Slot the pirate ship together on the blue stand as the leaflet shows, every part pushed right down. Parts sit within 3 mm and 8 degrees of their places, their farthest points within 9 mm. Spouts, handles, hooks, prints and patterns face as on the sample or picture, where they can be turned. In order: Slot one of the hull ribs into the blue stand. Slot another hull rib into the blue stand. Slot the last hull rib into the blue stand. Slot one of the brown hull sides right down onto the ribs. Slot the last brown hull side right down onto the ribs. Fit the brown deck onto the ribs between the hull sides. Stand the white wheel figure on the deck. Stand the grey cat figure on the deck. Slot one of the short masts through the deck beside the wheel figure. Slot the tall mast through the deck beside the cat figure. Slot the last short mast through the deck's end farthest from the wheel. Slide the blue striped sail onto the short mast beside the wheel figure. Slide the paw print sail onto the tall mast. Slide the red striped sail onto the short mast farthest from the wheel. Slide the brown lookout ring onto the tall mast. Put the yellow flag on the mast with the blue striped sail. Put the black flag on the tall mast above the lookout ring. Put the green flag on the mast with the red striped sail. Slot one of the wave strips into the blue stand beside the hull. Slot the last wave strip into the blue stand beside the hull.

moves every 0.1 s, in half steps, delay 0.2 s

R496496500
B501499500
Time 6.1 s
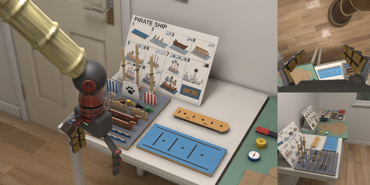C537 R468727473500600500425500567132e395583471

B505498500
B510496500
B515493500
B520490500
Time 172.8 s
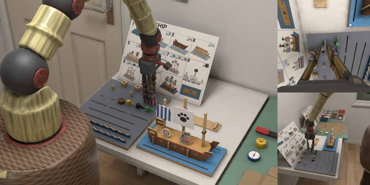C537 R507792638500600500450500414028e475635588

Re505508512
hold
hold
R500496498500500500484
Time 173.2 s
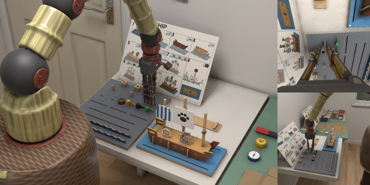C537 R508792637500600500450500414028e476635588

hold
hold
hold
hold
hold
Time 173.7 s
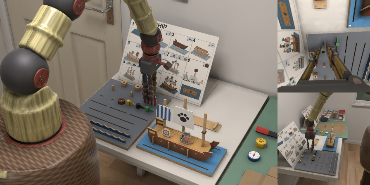C537 R508792637500600500450500414028e476635588

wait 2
R500496496500500500495
R500486496
R500472496
R498456496
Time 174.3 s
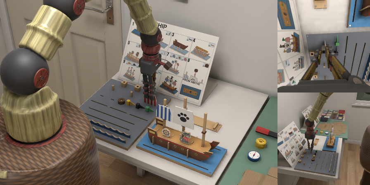C537 R508792637500600500450500414015e476635588

R500444494
R505428488
R512418477
R526418454
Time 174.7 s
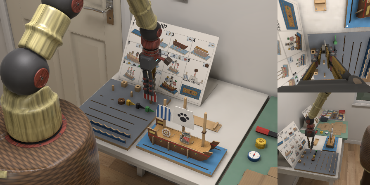C537 R508785637500600500450500414015e474629586

R538428431
R547438418
R551448412
R551452410
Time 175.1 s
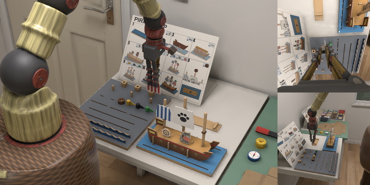C537 R512769629500600501450501414015e475615577

R551452410
R551452410
R550452410
R551452410
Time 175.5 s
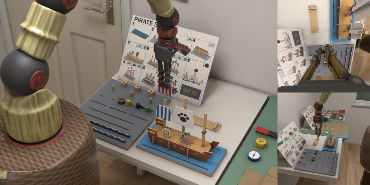C537 R523759611500600501450501414015e479606564

R551450410
R551452410
R551452412
R551452412
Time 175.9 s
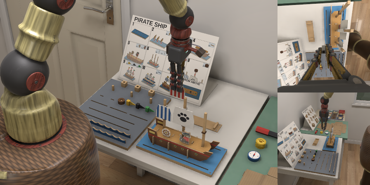C537 R533750593500600501450500414015e482598551

R550452410
R550452410
R547458414
R540480429
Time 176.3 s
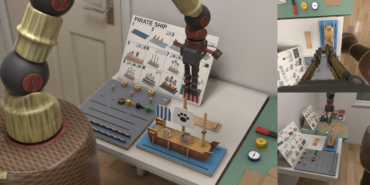C537 R544740574500600501450500414015e484592539

R528504448
R514520473
R505520492
R498512500
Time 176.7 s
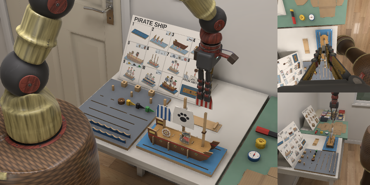C537 R553736559499600501450500414015e486591530

hold
R494496500
hold
hold
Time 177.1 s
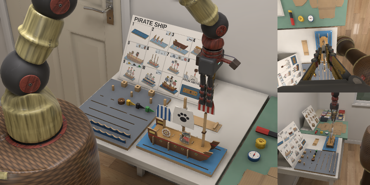C537 R554740558500600500450500413015e488593531

hold
hold
R494498503
hold
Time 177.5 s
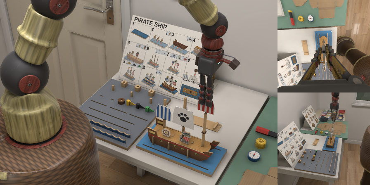C537 R554740558500600500450500414015e488593531

hold
hold
R498504500498500502500
R500512500496502502500
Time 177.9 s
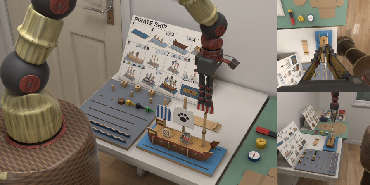C537 R553740559500600500450500413015e488593531

R500516502
R498516500498500500500
R496520498
R494530498
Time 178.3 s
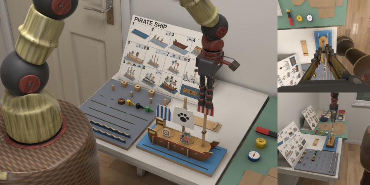C537 R554742559499600498449498414015e490595532

R496546498
R496558498
R496562498
R496558498
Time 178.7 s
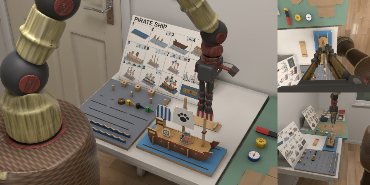C537 R553748559499600498449497414015e493598533

R496546498
R496534498
R496524498
R496520498
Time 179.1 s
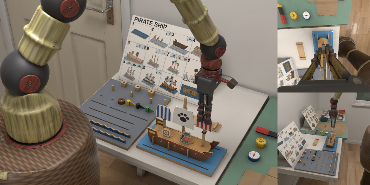C537 R554760558498600498449497414015e498605536

hold
hold
hold
R496500500
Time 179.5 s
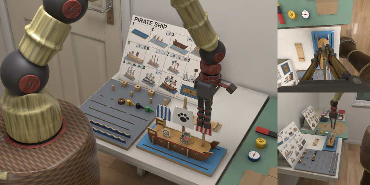C537 R554764558499600498449498414015e499608536

R496498500
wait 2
R496498500502500500510
hold
R496498500500500500500
R498498500
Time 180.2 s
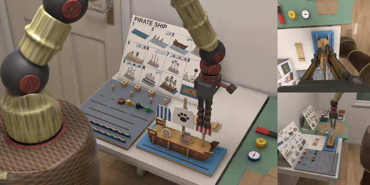C537 R553764558499600498449498414015e499608536

R498496500
hold
R496490500
R498478500
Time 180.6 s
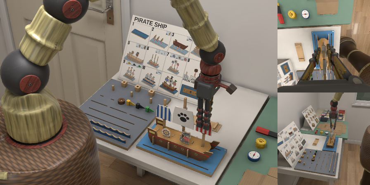C537 R553764558499600498449498414025e499608536

R498456500
R498430500
R496406500
R496392500
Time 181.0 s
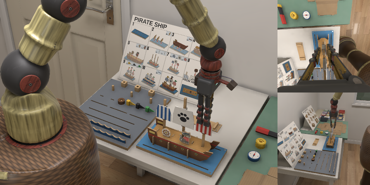C537 R554758558499600498449498414025e498605535

R494388505500500500516
R485392515
R467422533
R445470558
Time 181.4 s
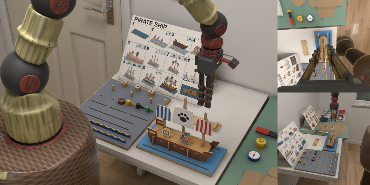C537 R553737559499600498449498414025e488593531

R428514572
R425536578
R428542574
R428546572502500500500
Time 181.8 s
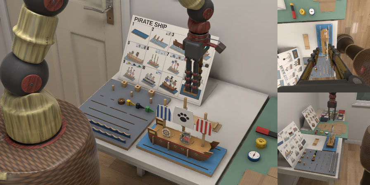C537 R542733571499600498449498414037e479588535

R426546570
R428544570
R428544572
R428546572502500500500
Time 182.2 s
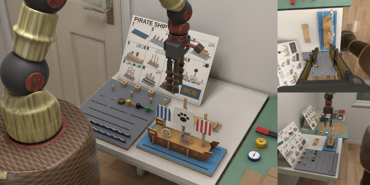C537 R527743586499600498449498414041e476591545

R430546573
R430546571
R428544570
R430544571504500500500
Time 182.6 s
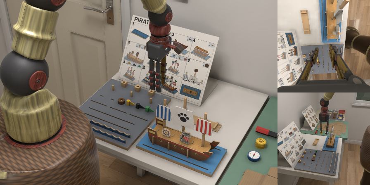C537 R513753601500600498449498414041e472597557

R430544571
R430546569
R432544571
R430544571
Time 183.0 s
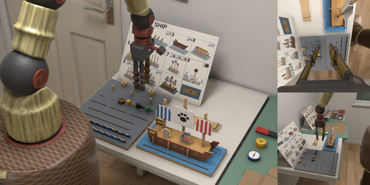C537 R498763616500600499449499414041e467604569

R432548569
R435554565
R445566556
R458582543
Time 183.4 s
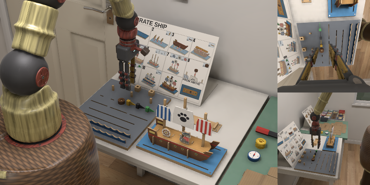C537 R484773632500600499449499414041e460613581

R474592524
R489588509504500500500
R498568500
R502544496
